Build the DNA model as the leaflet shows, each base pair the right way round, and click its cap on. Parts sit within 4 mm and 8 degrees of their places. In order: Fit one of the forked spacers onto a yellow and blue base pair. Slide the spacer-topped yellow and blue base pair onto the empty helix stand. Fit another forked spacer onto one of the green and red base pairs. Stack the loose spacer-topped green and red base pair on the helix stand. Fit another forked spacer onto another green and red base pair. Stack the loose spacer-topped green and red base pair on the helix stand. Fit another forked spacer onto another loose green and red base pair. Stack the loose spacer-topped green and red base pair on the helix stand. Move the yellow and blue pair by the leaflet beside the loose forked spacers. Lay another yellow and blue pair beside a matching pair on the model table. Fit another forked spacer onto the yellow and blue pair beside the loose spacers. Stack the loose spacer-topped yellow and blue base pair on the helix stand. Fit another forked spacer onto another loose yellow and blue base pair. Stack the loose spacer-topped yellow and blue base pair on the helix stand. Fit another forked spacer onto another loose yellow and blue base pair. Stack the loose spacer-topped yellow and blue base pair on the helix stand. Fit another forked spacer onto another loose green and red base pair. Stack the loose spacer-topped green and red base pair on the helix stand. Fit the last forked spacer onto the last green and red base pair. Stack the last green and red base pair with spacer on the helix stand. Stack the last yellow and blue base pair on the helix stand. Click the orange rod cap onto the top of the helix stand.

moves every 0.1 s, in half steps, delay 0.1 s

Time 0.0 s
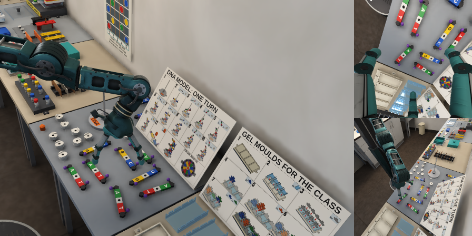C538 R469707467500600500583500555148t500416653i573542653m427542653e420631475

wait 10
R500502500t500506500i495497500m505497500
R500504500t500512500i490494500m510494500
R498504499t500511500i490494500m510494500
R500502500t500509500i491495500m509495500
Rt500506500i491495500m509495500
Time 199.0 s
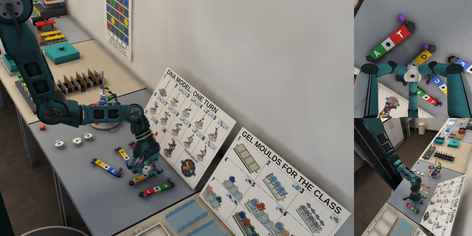C538 R490746484500600500421500562028t500477635i519511636m481511635e417670473

Ri495495497m505495497
R503502503i495495497m505495497
Ri495495497m505495497
Ri495495497m505495497
Ri495495497m505495497
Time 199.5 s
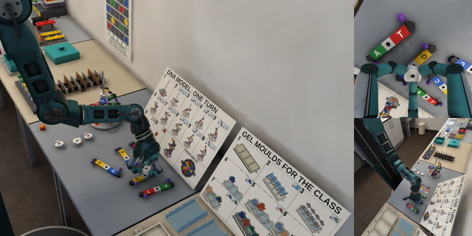C538 R491746484500600500421500562028t500477635i519511636m481511636e417669473

Ri495495497m505495497
Ri495495497m505495497
Ri495495497m505495497
Ri495495497m505495497
Ri495495497m505495497
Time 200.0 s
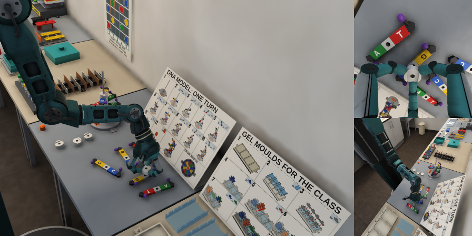C538 R490746484500600500421500562028t500477635i519511636m481511636e417669473

R499502498t500506497i491493494m509492493
R497508497501502502500t500510495i486489490m514489489
R496514495503504503500t500511494i485489488m515489488
R499520498i485489488m515489488
R500520500i485489489m515489489
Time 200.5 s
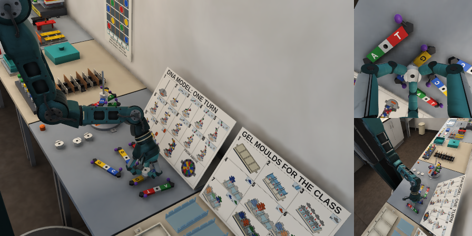C538 R490748483499600501422498563028t500477635i519511635m481511635e418669473

R500516500i485489489m515489489
R500512500i485489489m515488489
R500508500i485489489m515488489
R500506500t500506497i491493494m509493494
R500502500t500501500i499499500m501499500
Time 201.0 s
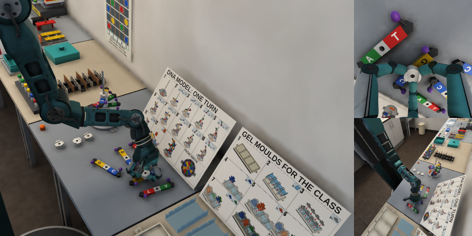C538 R490751484499600501422498563028t500477635i519511636m481511635e419669473

Rt500499500i501500500m499500500
Rt500498500i501501500m499501500
Rt500498499i502501499m499501499
Rt500497499i502501499m498501499
Rt500493500i507504500m493504500
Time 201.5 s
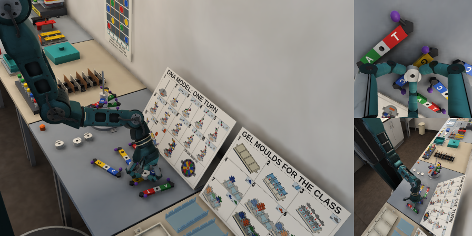C538 R490751483499600501422498563032t500475635i521512636m479512636e419669474

Rt500495501
hold
Rm498501501
hold
hold
R500488500
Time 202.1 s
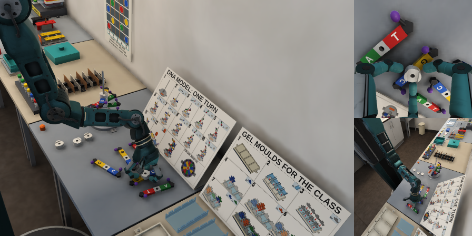C538 R490751483499600501422498563046t500469636i527516636m473516637e419669473

R500478500t500501501i498499501m503499500
R499472498500504500500t500503501i496498501m504498500
R496474498500512500500t500504500i496498500m504498500
R493482495500524500500t500503499i498499499m502499499
R491492492500538500500t500504498i496498497m505497497
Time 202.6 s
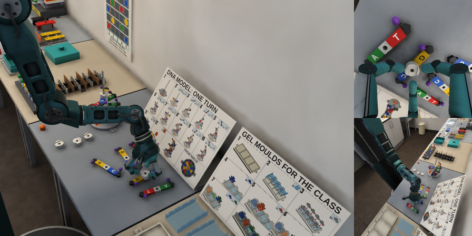C538 R489746483499600501426499567039t500472637i524514637m476514637e417669473

R487498487500550500500t500499500i499499500m501499500
R486500483500558500500t500501499i497498499m503498499
R483500483498562501500t500499501i501501501m498501501
R484498484498564501500m498501501
R484498484497564500500
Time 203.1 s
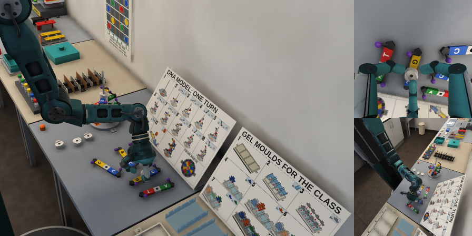C538 R486745480500600501466499594035t500473636i522513636m478513635e420669474

R484500484498564501500
R484500484498562501500
R486500483500562500500
R484500484500560500500
R486500486500556500500
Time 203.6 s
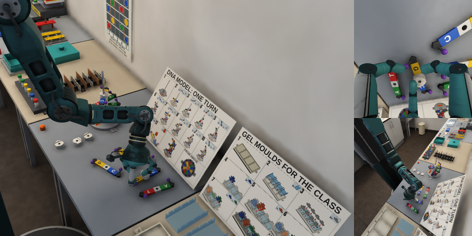C538 R482745475500600500522499598037t500473636i523513636m477513636e425668474

R490502491498542501500
R494508492500528503500
R496518495501516502500
R499528498
R500530500
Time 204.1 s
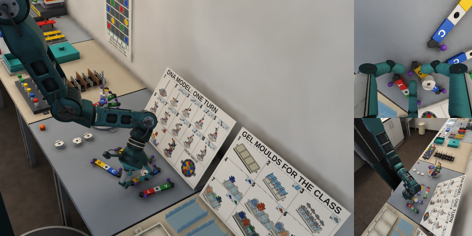C538 R480748473500600500549500587037t500473636i523513636m477513636e428667474

R500528500t500503500i498499500m502499500
R500522500t500506500i496498500m504498500
R500516500t500505500
Rt500504500i496498500m504498500
Rt500503500i496498500m504498500
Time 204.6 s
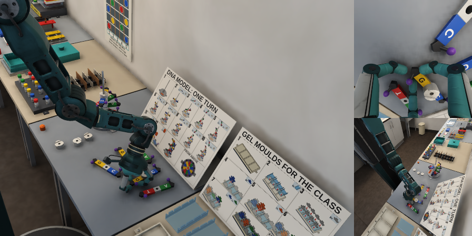C538 R480754473500600500549500587029t500478636i520511636m480512636e431666475

R500500500t500503500i496498500m504498500
Rt500503500i501500500m500500499
Rt500503500m499500500
Rt500504500
Rt500504500
Rt500504500
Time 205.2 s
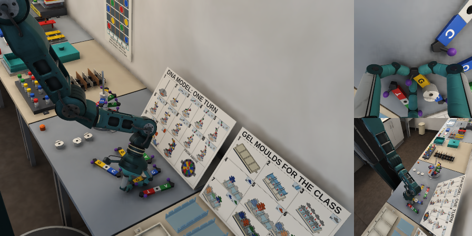C538 R480754473500600500549500587024t500484636i519511636m481511637e431666475

Rt500504500
Rt500501500
Rt500500499i497499499m503498498
Rt500501497i495497497m506496496
R500492500t500503497i494497497m507496496
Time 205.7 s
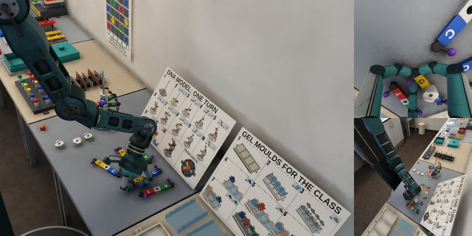C538 R480754473500600500549500587021t500487637i519511636m481511637e431666475

R498486501500498497500
R498482501502496496500
R498484501502496496500
R498490501
hold
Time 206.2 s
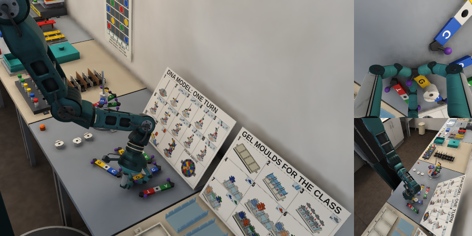C538 R479751473502600501547498588019t500487635i518510635m483510636e428667474

Ri494497497
hold
R500498500m506496496
R500490500
R500480500
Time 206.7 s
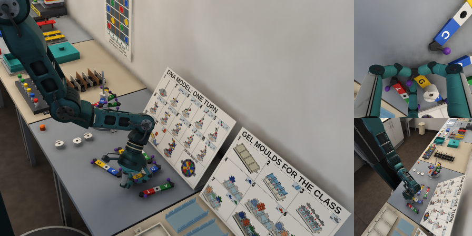C538 R479750473502600501547498588019t500487635i518510635m483510636e427667474

R500468503
R499462506502496499500
R500464516502490499500
R499468527500482500500
R498468541498472501500
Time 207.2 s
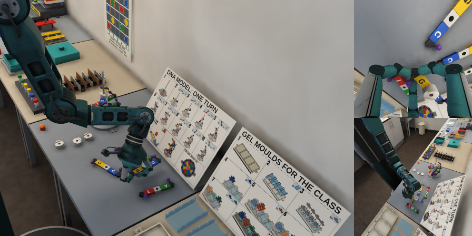C538 R480743475503600502544497590019t500487635i518510635m483510636e424668473

R498464554501464502500
R498454567501454502500
R499448577500448500500
R497444583500444500500
R495442588502442499500
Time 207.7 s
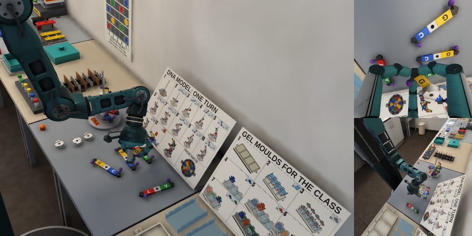C538 R479732490501600502511498599019t500487635i518510635m483510636e421668477

R494440590502442499500
R493440589500442500500
R492438590501442502500
R489434593501442502500
R487430594500442500500
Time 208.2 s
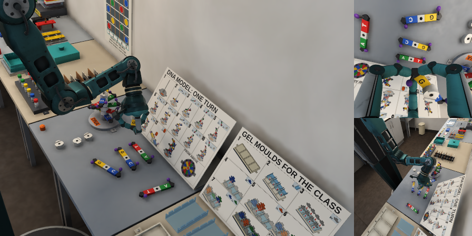C538 R477716513500600502460498591019t500487635i518510635m483510636e421667484

R483428595500444500500
R480428595501446502500
R477428592501448502500
R469428591501446502500
R459432586503446500500
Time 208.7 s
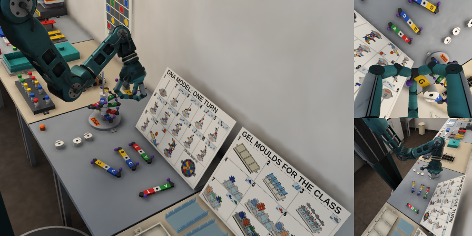C538 R472698537499600502421498561019t500487635i518510635m483510636e423663496

R450444575503448500500
R443460563500450500500t500503499i494496496m506495496
R446476548500454500500
R454490536501460502500i494496496m506495496
R465502521501472502500i494495496m506495496
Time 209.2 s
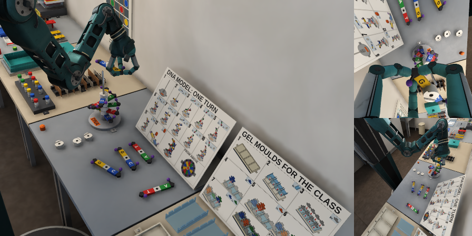C538 R459685555498600501402498519019t500487636i518510635m483510636e420660506

R477508514501480502500i494495496m505495496
R488512507500488500500i494495496m505495496
R495514504i494495496m505495496
R497512500i494495496m505495496
R499506498501500502500i494495496m505495496
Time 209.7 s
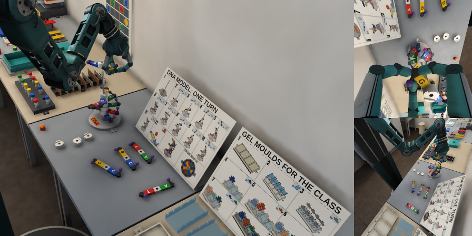C538 R454687559498600501400498502019t500487636i518510635m483510636e417661505

R500500500i494495496m505495496
Ri494495496m505495496
Ri494495496m505495496
Ri494495496m505495496
Ri494495496m505495496
Ri494495496m505495496
Ri494495496m505495496
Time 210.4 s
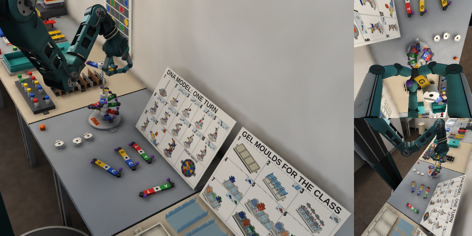C538 R454688559497600501400497502019t500487636i518510635m483510636e417661505

Ri494495496m505495496
Ri494495496m505495496
R502504499499500498500i494495496m505495496
R502508499i494495496m505495496
R500510500500500497500i494495496m505495496
R500510500i494495496m505495496
R500510500499500498500i494495496m505495497
R500510500i494495496m505495497
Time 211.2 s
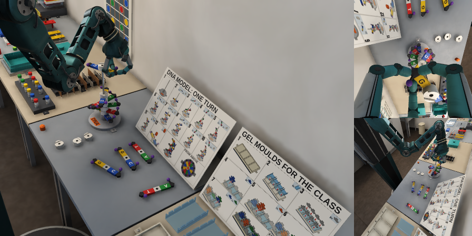C538 R454690559499600501400499502019t500487636i518510635m483510636e416662504

R501508502i494495496m505495496
R500506500i494495496m505495496
Ri494495496m505495496
Ri494495496m505495496
Ri494495496m505495496
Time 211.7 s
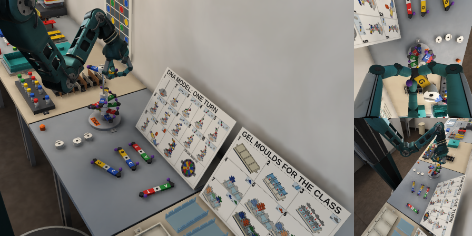C538 R454692559499600500400499502019t500487636i518510635m483510636e416662503

Ri494495496m505495496
Ri494495496m505495496
R500506500i494495496m505495496
R500512500i494495496m505495496
R500516500i494495496m505495496
R500518500i494495496m505495496
R500520497500504500500i494495496m505495496
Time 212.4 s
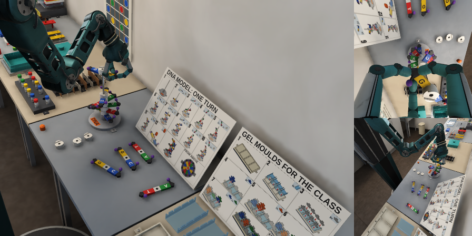C538 R454694559499600500400499502019t500487636i518510635m483510636e416662503

R498520494500510500500i494495496m505495496
R497528490500520500500i494495496m505495496
R493540485500530500500i494495496m505495497
R490548482500538500500t500503498i494495496m505495497
R489552483500542500500i494495496m505495497
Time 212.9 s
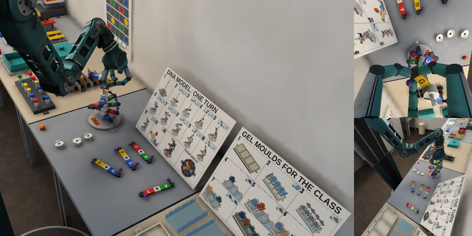C538 R453702557499600500402499519019t500487636i518510635m483510636e415663501

R487552482500542500500i494495496m505495496
R487550485500540500500i494495496m505495496
R488542489500532500500i494495496m505495496
R492532494500522500500i495495496m505495496
R495522497499512498500i495495496m505495496
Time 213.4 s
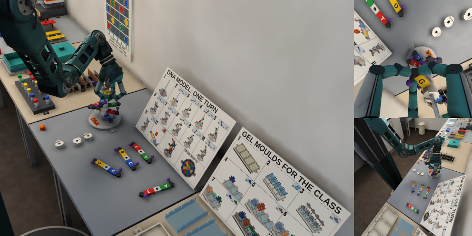C538 R450714553500600500413500550019t500487636i518510635m483510636e414664499

R499514498496504498500t500502498i496496497m504496497
R500506500t500501499i498499499m501499499
Rt500499500i501500500m499500500
Rt500498500i501501500m499501500
Rt500498500i502501500m498501500
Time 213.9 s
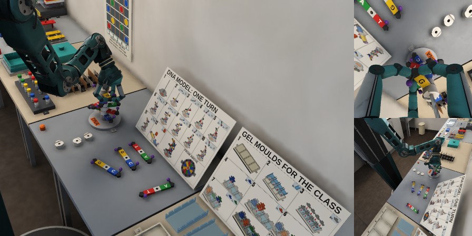C538 R450717552501600499415501553021t500487636i518511636m482510636e413664500

Rt500497500i502501500m498501500
Rt500493500i505503500m495503500
Rt500485502i509505503m491505500
Ri507504502
Rt500492501i504502500m496502500
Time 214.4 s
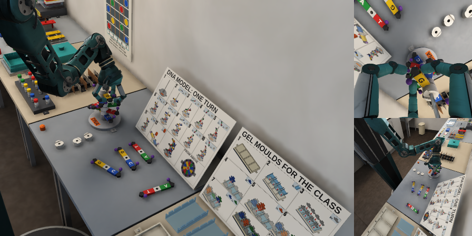C538 R450717552501600499415501553039t500475637i525515637m475514636e413664500

Rt500497499i500500499m499500500
Rt500499499m501499500
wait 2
R500488500t500499500m499500500
R500476500
R502466499
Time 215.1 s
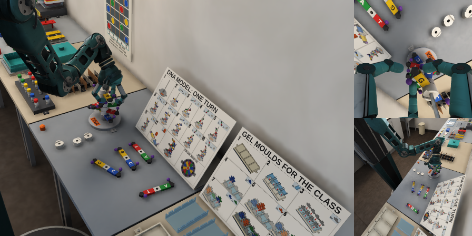C538 R450716552501600499415501553045t500469636i527515637m474515636e413664500

R505464493
R517474480
R527490467500504500500
R533508465500512500500i501500500
R534520472500524500500
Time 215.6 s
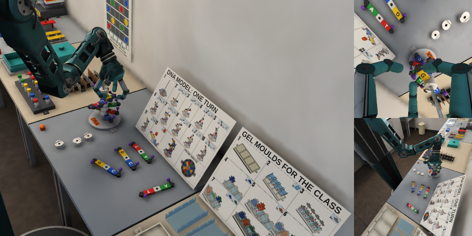C538 R453710549501600499416501553046t500469636i527515637m473516637e414664498

R536538475500540500500
R539552475500552500500
R539564472500560500500
R535566473500566500500
R529564473500568500500
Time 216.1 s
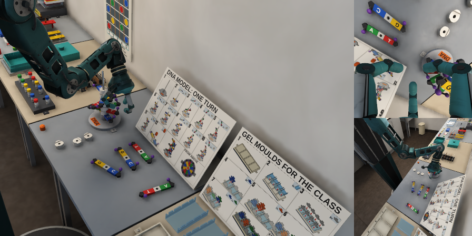C538 R462720542500600499440501580046t500469636i527516637m473516637e420663499

R524558475499568498500
R518550477500566497500
R513544479502568499500
R507536481500568500500
R504530483500568500500
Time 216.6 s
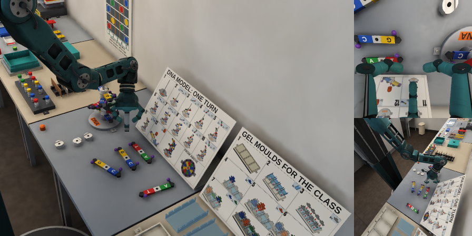C538 R468735535500600499497501600046t500469636i527516637m473516637e429659503

R501526486500566500500
R498524486500566500500
R496520485502568499500
R493516485502568499500
R489514483500568500500
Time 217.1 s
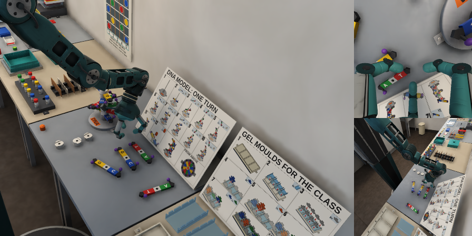C538 R468742532499600500555501584046t500469636i527516637m473516637e437655504

R483514480500568500500
R473514473500568500500
R463510468500566500500
R449508464500562500500
R436504467500556500500
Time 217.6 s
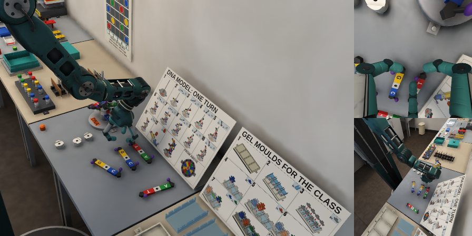C538 R462745526500600500593500537046t500469636i527516637m473516637e433661493

R421498480500544500500
R412492498502532499500
R404490522500522500500
R404490544500516500500
R420494551500510500500
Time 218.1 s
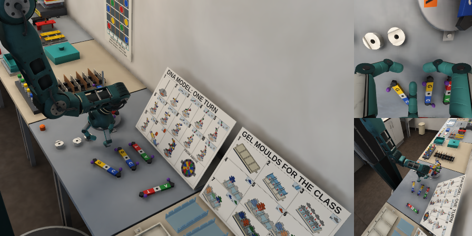C538 R442744523500600500600500502046t500469636i527516637m473516637e414669479

R442498546501508502500
R467506532
R484512518
R495510507
R498504501500500500500
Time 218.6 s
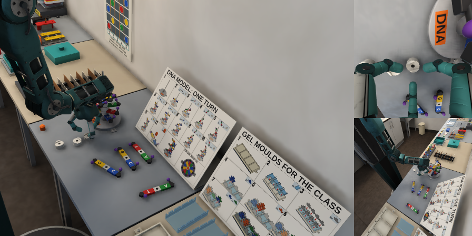C538 R428745532500600500600500495046t500469636i527516637m473516637e410670479

hold
hold
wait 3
R502512499
R502522499
R502528499
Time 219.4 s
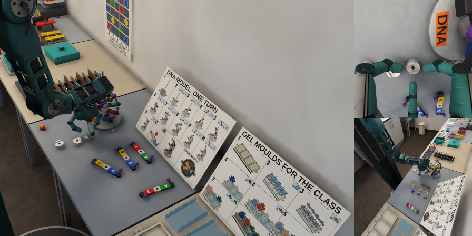C538 R428746533500600500600500495046t500469636i527516637m473516637e410670479

R500530500t500501500i497498500m502499500
R500526500t500504500i495497500m504497500
R501516502
R500508500t500505500i495497500m504497500
Rt500504500i495497500m504497500
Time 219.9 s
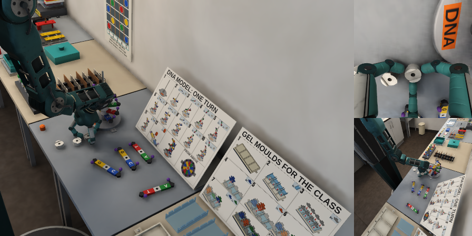C538 R428753533500600500600500495039t500472636i523514637m476514637e412669481

Rt500504500i495497500m504497500
Rt500503500i495497500m504497500
Rt500499500i499499499m501499499
Rt500500498i496498497m503498497
Rt500503497i494496495m506497496
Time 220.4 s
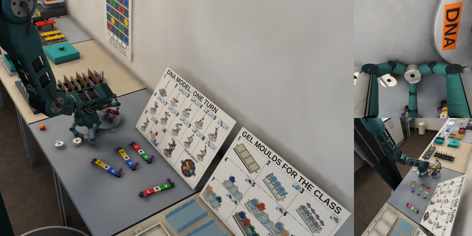C538 R428753532500600500600500495030t500476637i519511638m480512637e412669481

Rt500505497i493496495m507496496
R500498500t500504499
R500488500
R502476499
R503464497500502500500
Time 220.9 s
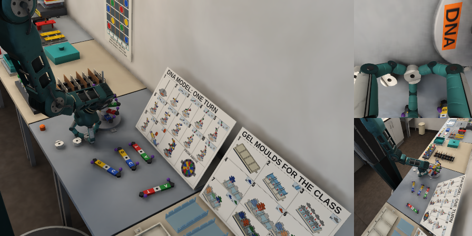C538 R428752532500600500600500496028t500476636i518511636m481511636e412669481

R504460492500506500500t500503498i494496497
R509470480500512500500
R516486466500520500500
R528496446500530500500
R536502428500540500500
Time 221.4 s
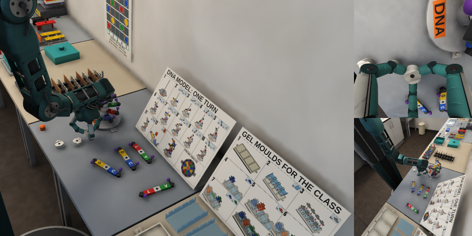C538 R430745529500600500599500487028t500476635i518511636m481511636e409670476

R542504413500548500500
R546504405499554498500
R548502401499556498500
R546502405499554498500
R542504419499546498500
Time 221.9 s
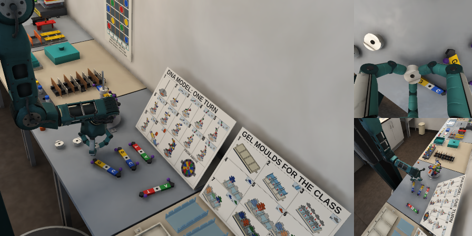C538 R441745507499600501585501447028t500476635i518511636m481511636e400671466

R534504435499536498500
R523502455499526498500
R513500471497516500500
R505500488
hold
